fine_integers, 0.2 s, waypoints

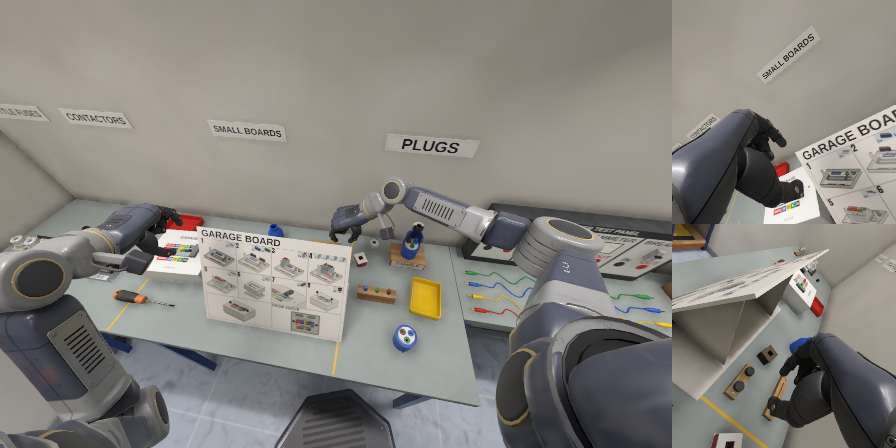R 540 -99 172, 12 5 -99, 16 98 7, 17, tips 15 23 124, 15 69 125, 6 43 74, -10 40 66, -21 39 59. L 467 283 347, 38 -6 -92, -91 14 -39, 32, tips 15 -15 125, 15 -78 126, 7 -44 74, -10 -40 66, -22 -39 59. Base. Camera 112 -12 724, 66 -10 -74, -15 -99 0
54030,-9865,17198,2568,30185,920,1747,1528,2350,12409,1540,6893,12529,580,4301,7359,-964,4005,6556,-2139,3880,5919,46729,28343,34655,-18598,21600,-4329,3156,1542,-1455,12450,1505,-7829,12566,660,-4393,7435,-978,-4035,6603,-2156,-3940,5929,0,0,0

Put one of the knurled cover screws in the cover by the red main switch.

53762,-7751,13099,1170,31107,697,1922,1528,2243,12383,1536,7084,12494,568,4317,7388,-964,4005,6658,-2137,3885,5937,46740,28375,34636,-18599,21608,-4330,3124,1534,-1472,12450,1500,-7847,12567,661,-4394,7446,-980,-4040,6618,-2080,-3947,5946,-1,-9,-1
